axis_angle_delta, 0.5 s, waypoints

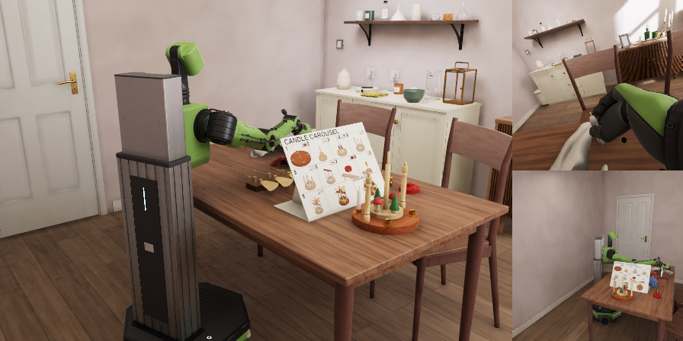R 854 -46 85, 48 58 -66, 81 -59 7, 8, tips 15 34 124, 24 57 126, 7 57 125, -10 42 57. Base. Camera -1302 -1259 672, 79 54 -30, 56 -83 -2

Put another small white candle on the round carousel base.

position: -1.3 -4.0 5.0; rotation: -0.01 0.00 -1.00 3.1; gripper: 0.0; thumb: 0.1 1.1 -0.3; index: -0.1 -0.6 -0.2; middle: 0.0 -0.5 -0.2; ring: 0.0 0.0 0.0
